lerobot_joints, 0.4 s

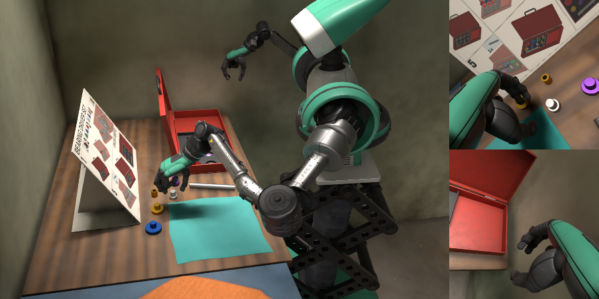R joints -23 57 60 137 68 -93 25, 361 -417 205, 0 -1 -100, 98 -18 0, 36, tips 15 21 125, 24 72 126, 6 72 125, -10 40 66, -21 40 59. L joints 56 54 -56 122 34 -85 67, 504 183 66, 0 0 -100, -99 -17 0, 36, tips 15 -21 124, 24 -72 125, 7 -72 126, -10 -40 66, -21 -39 60. Torso joints 219. Base. Camera 291 1181 810, 5 -86 -51, -100 -8 3
{"right_j1.pos": -23.0, "right_j2.pos": 57.2, "right_j3.pos": 60.2, "right_j4.pos": 136.8, "right_j5.pos": 67.6, "right_j6.pos": -92.8, "right_j7.pos": 25.1, "right_grip.pos": 37, "right_thumb_x.pos": 15.2, "right_thumb_y.pos": 21.1, "right_thumb_z.pos": 124.8, "right_index_x.pos": 23.8, "right_index_y.pos": 71.8, "right_index_z.pos": 125.6, "right_middle_x.pos": 6.2, "right_middle_y.pos": 72.1, "right_middle_z.pos": 125.3, "right_ring_x.pos": -9.7, "right_ring_y.pos": 40.2, "right_ring_z.pos": 65.8, "right_little_x.pos": -21.5, "right_little_y.pos": 39.6, "right_little_z.pos": 59.3, "left_j1.pos": 56.2, "left_j2.pos": 54.2, "left_j3.pos": -56.4, "left_j4.pos": 121.8, "left_j5.pos": 34.4, "left_j6.pos": -85.1, "left_j7.pos": 66.9, "left_grip.pos": 37, "left_thumb_x.pos": 15.1, "left_thumb_y.pos": -21.5, "left_thumb_z.pos": 124.2, "left_index_x.pos": 23.6, "left_index_y.pos": -72.1, "left_index_z.pos": 125.3, "left_middle_x.pos": 6.5, "left_middle_y.pos": -72.4, "left_middle_z.pos": 125.6, "left_ring_x.pos": -9.8, "left_ring_y.pos": -40.1, "left_ring_z.pos": 66.2, "left_little_x.pos": -21.4, "left_little_y.pos": -38.7, "left_little_z.pos": 59.6, "t1.pos": 219.2, "forward.pos": 0.0, "left.pos": 0.0, "turn_left.pos": 0.0}

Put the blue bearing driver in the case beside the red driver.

{"right_j1.pos": -23.0, "right_j2.pos": 57.2, "right_j3.pos": 60.2, "right_j4.pos": 136.8, "right_j5.pos": 67.6, "right_j6.pos": -92.8, "right_j7.pos": 25.1, "right_grip.pos": 37, "right_thumb_x.pos": 15.1, "right_thumb_y.pos": 20.7, "right_thumb_z.pos": 124.8, "right_index_x.pos": 23.8, "right_index_y.pos": 71.9, "right_index_z.pos": 125.7, "right_middle_x.pos": 6.3, "right_middle_y.pos": 72.1, "right_middle_z.pos": 125.2, "right_ring_x.pos": -9.9, "right_ring_y.pos": 40.4, "right_ring_z.pos": 65.0, "right_little_x.pos": -21.4, "right_little_y.pos": 39.6, "right_little_z.pos": 59.3, "left_j1.pos": 54.6, "left_j2.pos": 57.9, "left_j3.pos": -52.1, "left_j4.pos": 114.4, "left_j5.pos": 33.8, "left_j6.pos": -87.1, "left_j7.pos": 73.4, "left_grip.pos": 38, "left_thumb_x.pos": 15.3, "left_thumb_y.pos": -21.8, "left_thumb_z.pos": 124.2, "left_index_x.pos": 23.5, "left_index_y.pos": -72.2, "left_index_z.pos": 125.3, "left_middle_x.pos": 6.5, "left_middle_y.pos": -72.4, "left_middle_z.pos": 125.6, "left_ring_x.pos": -9.9, "left_ring_y.pos": -40.1, "left_ring_z.pos": 65.6, "left_little_x.pos": -21.2, "left_little_y.pos": -38.7, "left_little_z.pos": 59.7, "t1.pos": 219.3, "forward.pos": 0.0, "left.pos": -0.2, "turn_left.pos": 0.0}
